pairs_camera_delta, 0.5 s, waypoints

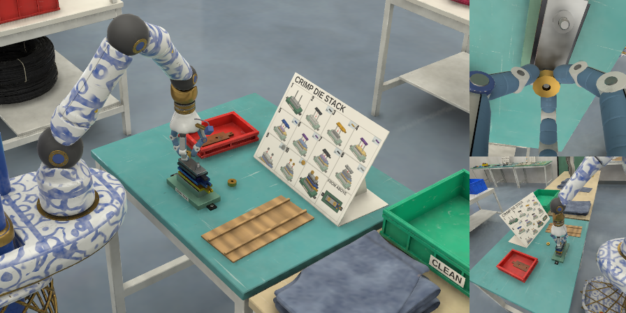R -139 -7 2124, 0 84 54, -94 19 -29, 21, tips 0 -18 145, 14 7 144, -18 12 146. Base. Camera 1279, 1 -84 -55

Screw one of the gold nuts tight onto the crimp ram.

position x=+0 y=-1 z=-1 rotation rx=+0.1 ry=+50.7 rz=+33.2 grip=-16 thumb thumb_x=+0 thumb_y=+16 thumb_z=-8 index index_x=-21 index_y=-10 index_z=-13 middle middle_x=+24 middle_y=-18 middle_z=-17
